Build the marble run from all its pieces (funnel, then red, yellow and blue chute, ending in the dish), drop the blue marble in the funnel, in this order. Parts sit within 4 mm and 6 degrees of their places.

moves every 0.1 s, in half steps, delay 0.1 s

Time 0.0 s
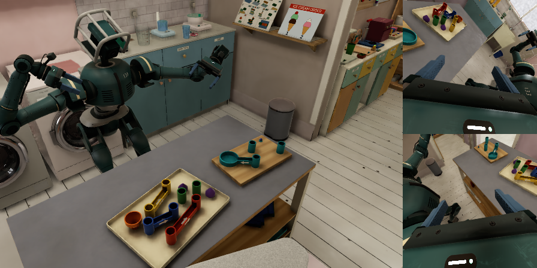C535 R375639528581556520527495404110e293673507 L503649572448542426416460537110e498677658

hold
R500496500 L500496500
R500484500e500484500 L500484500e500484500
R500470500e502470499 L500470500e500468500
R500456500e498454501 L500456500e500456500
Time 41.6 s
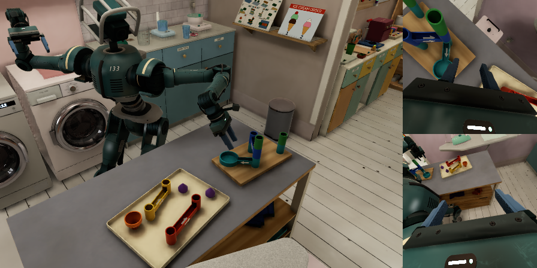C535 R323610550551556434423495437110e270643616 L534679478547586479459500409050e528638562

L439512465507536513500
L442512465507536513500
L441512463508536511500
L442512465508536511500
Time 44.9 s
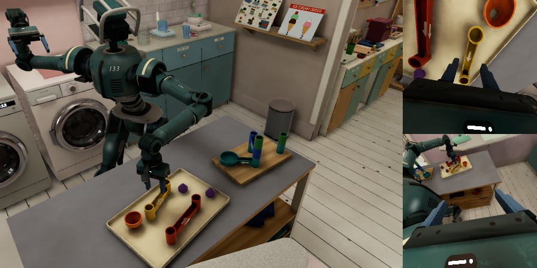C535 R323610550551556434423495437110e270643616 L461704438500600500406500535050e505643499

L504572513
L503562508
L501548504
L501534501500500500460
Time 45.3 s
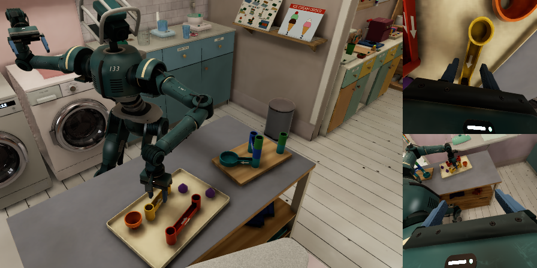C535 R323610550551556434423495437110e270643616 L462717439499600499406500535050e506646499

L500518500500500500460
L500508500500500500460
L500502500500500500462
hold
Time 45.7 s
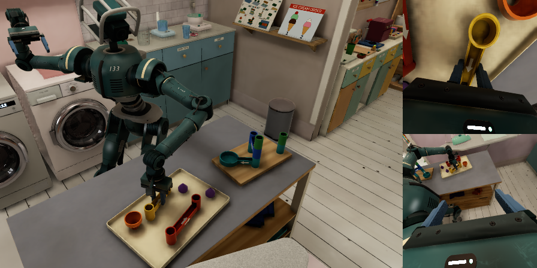C535 R323610550551556434423495437110e270643616 L462720439499600499406500535027e505647499

hold
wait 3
L503478503
L507456510
L521434524499498501500
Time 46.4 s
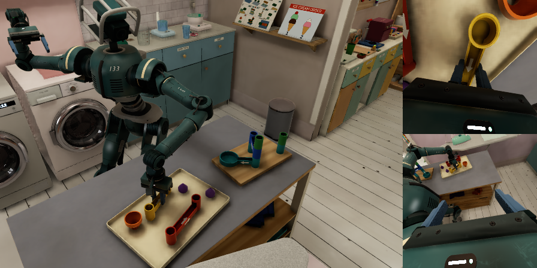C535 R323610550551556434423495437110e270643616 L463717440499600499406500535027e507646500

L535428541500492500500
L552430552500480500500
L561442558501470501500
L564452555501464501500
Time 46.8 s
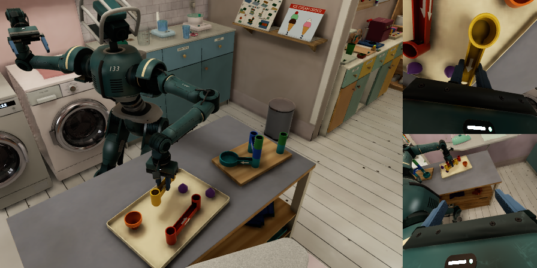C535 R323610550551556434423495437110e270643616 L471703449499600498403500526027e516641512

L564460552503460500500
L565462548501460499500
L566464547500460500500
L569464547500460500500e527496566
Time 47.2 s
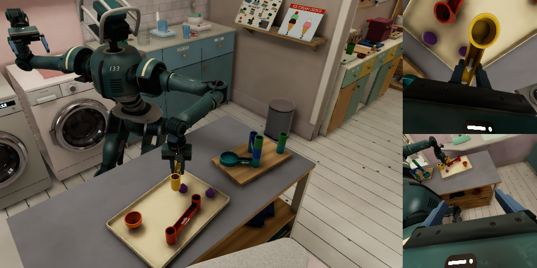C535 R323610550551556434423495437110e270643616 L485695459499600499400499498027e524639527

L571464545500460500500e523502568
L573464545501462499500
L575464544501462499500
L576464545500460500500
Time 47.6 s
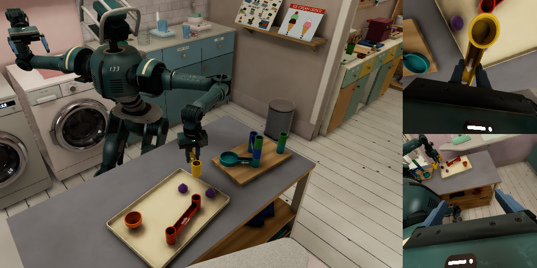C535 R323610550551556434423495437110e270643617 L500687469500600499405499470027e528639541

L578466544500460500500
L582466545500460500500e506504557
L583466544501460499500
L585468545500462500500e500486551
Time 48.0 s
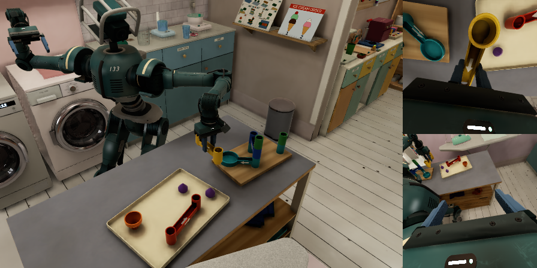C535 R323610550551556434423495437110e270643616 L516680478500600498417499444027e529639553

L585468545500462500500e497466551
L589468547500460500500e494458548
L590472545501460499500e493460538
L593474545501460499500e491462534
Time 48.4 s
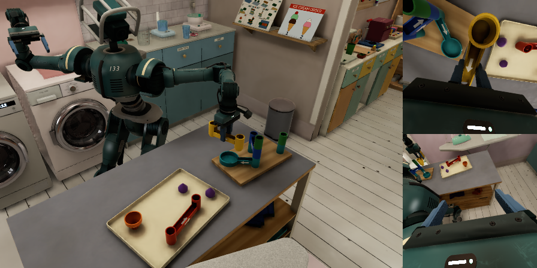C535 R323610550551556434423495437110e270643617 L534673488499600499437499423027e528631563

L595476547500460500500
L598480547500462500500
L600486547500462497500
L602496545500462497500
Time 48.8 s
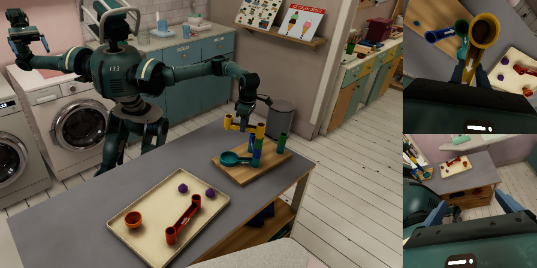C535 R323610550551556434423495437110e270643616 L554669498499600499461499408027e527627567

L603508544501462499500
L600522541500464500500e506510477
L595536535501468499500e507518467
L582546528500476497500
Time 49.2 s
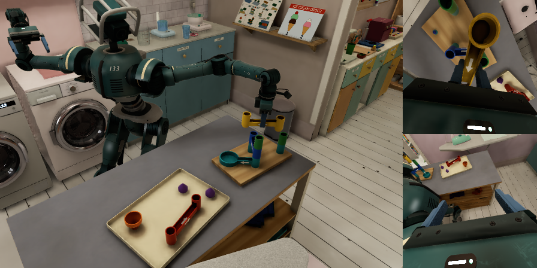C535 R323610550551556434423495437110e270643616 L576671507499600499487499401027e528628563

L568550520500486497500
L548544511500492497500
L531534506
L514518500500500500500
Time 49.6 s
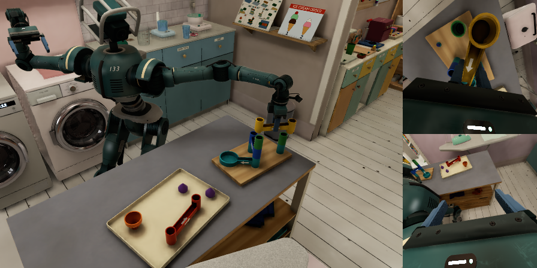C535 R323610550551556434423495437110e270643616 L588681511501600499497499400027e528632556

hold
hold
L500500500
hold
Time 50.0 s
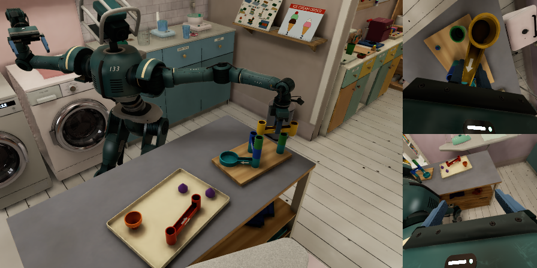C535 R323610550551556434423495437110e270643616 L589682511500600499497499400027e528632555

L499500504
L491494520
L483490540
L477498548
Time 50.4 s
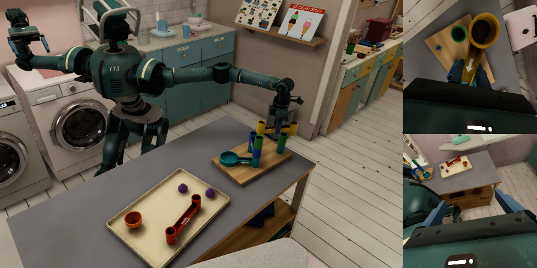C535 R323610550551556434423495437110e270643616 L588682513500600499497499400027e528631561

L477510545500502500500
L484524530
L493532516
L499530504
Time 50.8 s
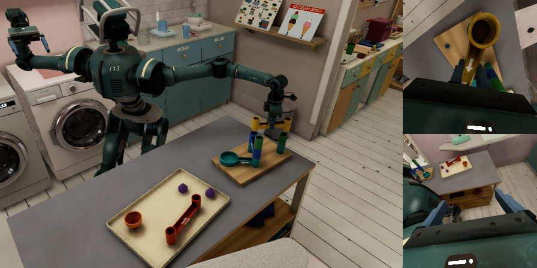C535 R323610550551556434423495437110e270643616 L585685521501600499496499400027e527633570

L500526500
L500522500
L500520500e500518503
L500520500e500516503
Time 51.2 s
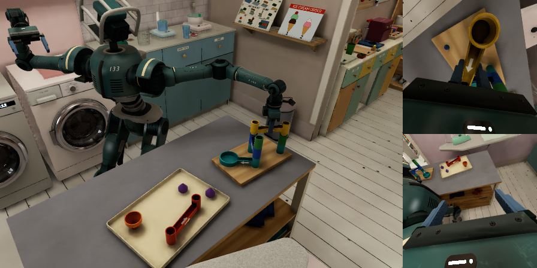C535 R323610550551556434423495437110e270643616 L585690522500600499496499400027e527635571

L500522500
L503524500
L503532500501500501500
hold
